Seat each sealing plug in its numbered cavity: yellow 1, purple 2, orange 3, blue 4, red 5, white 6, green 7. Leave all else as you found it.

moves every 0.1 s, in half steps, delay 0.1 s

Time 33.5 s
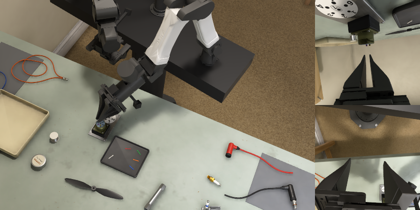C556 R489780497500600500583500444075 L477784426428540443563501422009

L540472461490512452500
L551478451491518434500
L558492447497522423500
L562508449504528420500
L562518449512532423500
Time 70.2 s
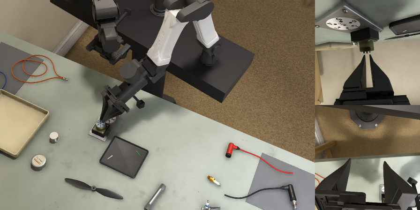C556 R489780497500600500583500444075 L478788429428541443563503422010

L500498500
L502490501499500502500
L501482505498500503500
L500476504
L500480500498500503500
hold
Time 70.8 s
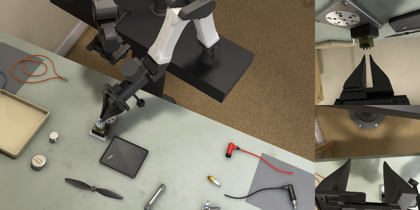C556 R489780497500600500583500444075 L479785429428539443563503422010

hold
hold
L505488489503500495500
L507482474508498484500
L511486455519496469500
L518496440528494458500
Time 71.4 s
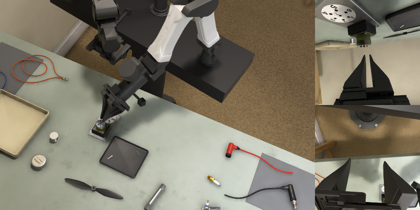C556 R489780497500600500583500444075 L480784425433550445564501423010

L521502435534494453500
L521510438537494450500
L524524442542496451500
L527534444544496452500
L530546443544496454500
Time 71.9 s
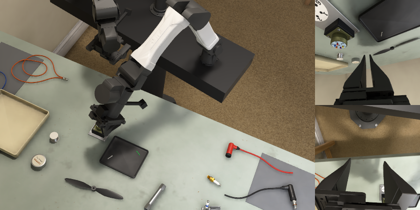C556 R489780497500600500583500444075 L484787410462585463567498426010

L529556445544496459500
L527560463536498468500
L522556483524498480500
L517536499514500488500
hold
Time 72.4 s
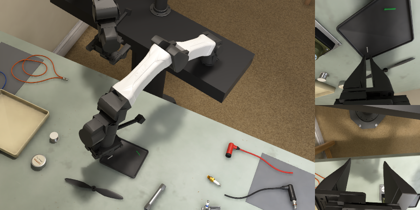C556 R489780497500600500583500444075 L489798402483597484568500427010

L502506501
hold
hold
L501516505504500498500
L498526511505500496500
L500530507
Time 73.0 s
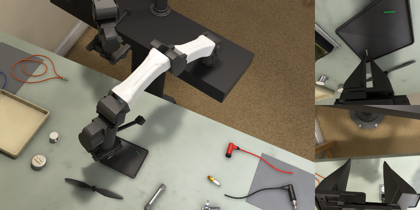C556 R489780497500600500583500444075 L489800403485598485568500427010

L499528506504500498500
L500528504504500498500
L503530507505500496500
L502524508
hold
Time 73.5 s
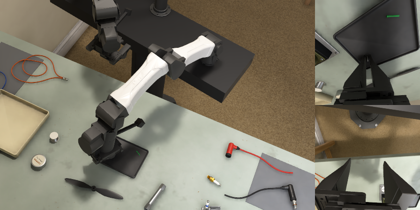C556 R489780497500600500583500444075 L489803403486598486568500427010

L502524508
hold
L503524507504500498497
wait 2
L502524508505500496497
hold
L502524508504500498504
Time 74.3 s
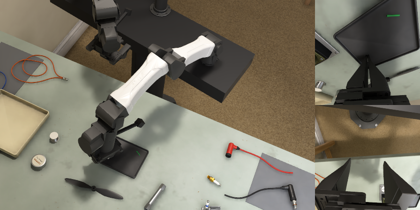C556 R489780497500600500583500444075 L489803403486598487568500427002

hold
hold
hold
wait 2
L501502505503500499500
L500484504499502502500
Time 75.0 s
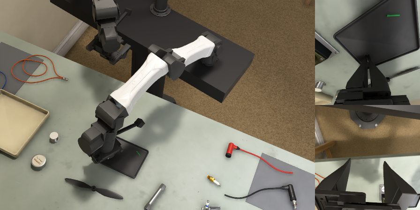C556 R489780497500600500583500444075 L489802402485598486569500427003

L498478511497518498500
L502476508494534494500
L500476507492558490500
L500478507491574485500
L504482509492584483500
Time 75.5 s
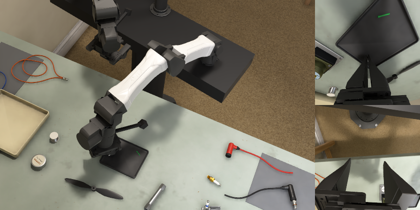C556 R489780497500600500583500444075 L490800405488599488541494409003

L505490510495588481500
L511496513499588478500
L511500513501588479500
L512500514504588479500
L511500513505586480500
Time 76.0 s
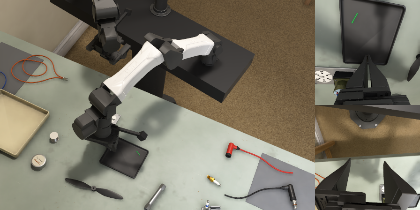C556 R489780497500600500583500444075 L492800408498600493470493405003

L508502510505570484500
L507506507505552489500
L506518506505528491500
L503530507506512494500
L501526505
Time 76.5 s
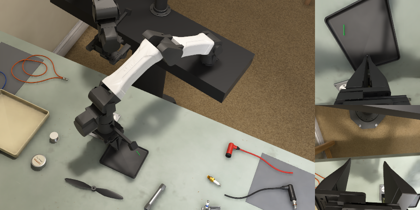C556 R489780497500600500583500444075 L494803410504600497438500422003

L501522505504502498500
hold
hold
L500520507504502498507
hold
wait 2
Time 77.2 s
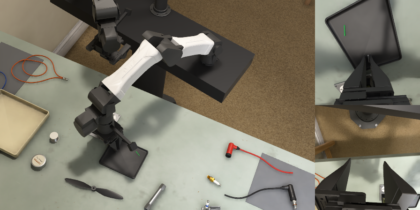C556 R489780497500600500583500444075 L494803410505600497437501422010

hold
hold
L499502502500500500500
L499486502496498502500
L497484501497484505500
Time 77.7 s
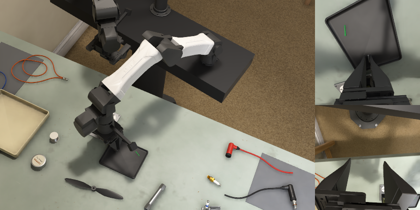C556 R489780497500600500583500444075 L494802410504600497438500422010

L498486499496464507500
L492486498494438513500
L490486494492418516500
L494492494494408517500
L497498493497404517500
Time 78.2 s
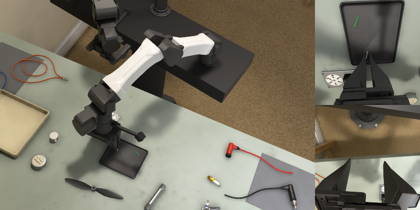C556 R489780497500600500583500444075 L493799409497600493483492402010

L500502496501402514500
L499500495502402515500
L498498496504404516500
L498496496505404515500
L499494495508404514500
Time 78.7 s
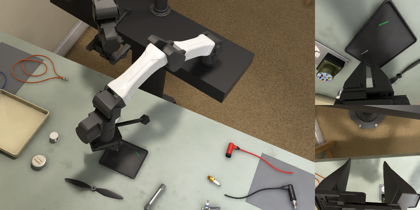C556 R489780497500600500583500444075 L493798408492599490559496419010

L499488495508404514500
L501490494509402512500
L503492495510402511500
L501492494513402510500
L500490496513404510500
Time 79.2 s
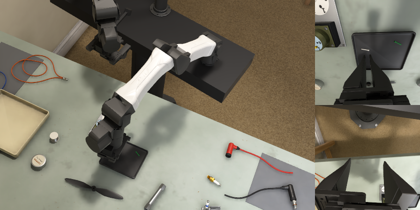C556 R489780497500600500583500444075 L493798407492599491599507485010

L500488496514404508500
L503492499516404505500
L503496499515404502500
L503498502516406500500
L503498502513424501500
